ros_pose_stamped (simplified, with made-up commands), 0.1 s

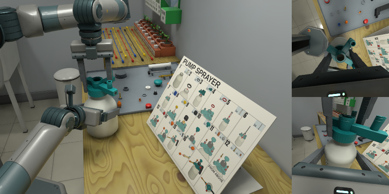R 455 188 93, 0 91 -42, 100 0 0, 117. L 455 184 185, 1 0 -100, 93 36 1, 72. Base. Camera 836 -485 593, -25 82 -51, 96 29 0
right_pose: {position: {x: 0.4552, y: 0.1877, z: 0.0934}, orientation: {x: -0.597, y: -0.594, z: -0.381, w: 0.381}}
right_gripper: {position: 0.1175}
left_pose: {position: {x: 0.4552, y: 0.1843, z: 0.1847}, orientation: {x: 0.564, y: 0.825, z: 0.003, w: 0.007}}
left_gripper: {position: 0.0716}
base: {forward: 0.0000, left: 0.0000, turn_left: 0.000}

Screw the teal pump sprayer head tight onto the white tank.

right_pose: {position: {x: 0.4555, y: 0.1876, z: 0.0927}, orientation: {x: -0.598, y: -0.594, z: -0.380, w: 0.382}}
right_gripper: {position: 0.1075}
left_pose: {position: {x: 0.4547, y: 0.1846, z: 0.1840}, orientation: {x: 0.585, y: 0.811, z: 0.000, w: 0.003}}
left_gripper: {position: 0.0616}
